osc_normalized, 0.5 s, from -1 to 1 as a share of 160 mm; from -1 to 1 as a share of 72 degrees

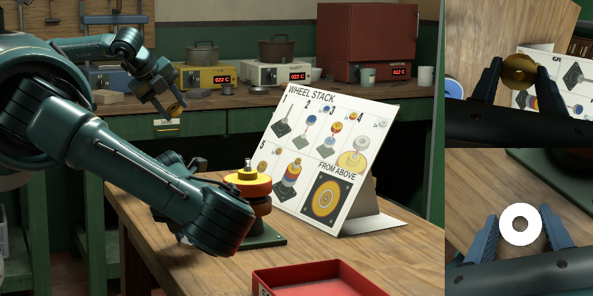R 387 -2 19, 42 43 -80, 72 -69 1, 49. L 478 345 218, 59 17 -79, 80 -8 59, 40. Base. Camera -119 -1277 513, 40 89 -22, 91 -41 0

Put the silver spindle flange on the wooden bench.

[0.000, -0.001, -0.009, -0.002, 0.000, -0.005, -0.39, 0.000, 0.000, 0.000, 0.000, 0.000, 0.000, 0.99, 0.000, 0.000, 0.000]
